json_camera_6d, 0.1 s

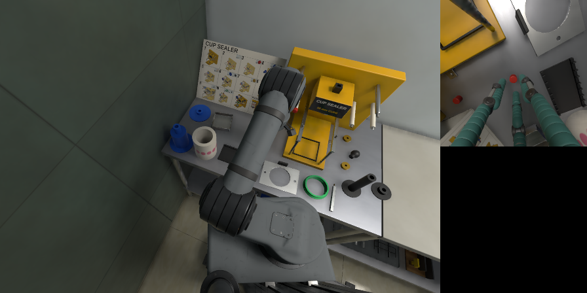R 219 -32 926, -1 50 87, -11 86 -50, 35. Base. Head -1 60. Camera 840, 0 -50 -87
{"arm": {"position": [0.219, -0.032, 0.926], "rotation": [0.993, 0.102, -0.050, -0.114, 0.860, -0.498], "gripper": 0.035}, "base": [0.000, 0.000, 0.000], "head": [-0.018, 1.047]}

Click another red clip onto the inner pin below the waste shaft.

{"arm": {"position": [0.219, -0.027, 0.934], "rotation": [0.993, 0.103, -0.050, -0.115, 0.859, -0.498], "gripper": 0.035}, "base": [0.000, 0.000, 0.000], "head": [-0.018, 1.047]}
